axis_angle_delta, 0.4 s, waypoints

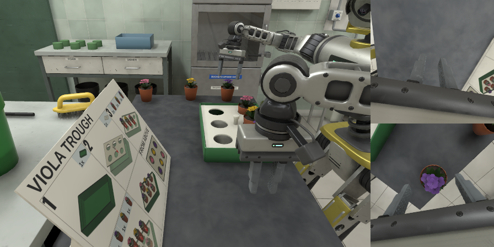R 313 -443 130, 12 13 -98, 73 -68 0, 84. L 469 321 151, 0 0 -100, 99 -12 0, 25. Base. Camera 658 640 466, -11 -87 -47, -99 12 1

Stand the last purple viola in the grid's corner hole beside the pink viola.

right position: -0.1 0.0 -5.6; rotation: 0.08 0.28 -0.96 0.3; gripper: 7.9
left position: 0.0 0.0 0.0
base: 0.0 0.0 0.0
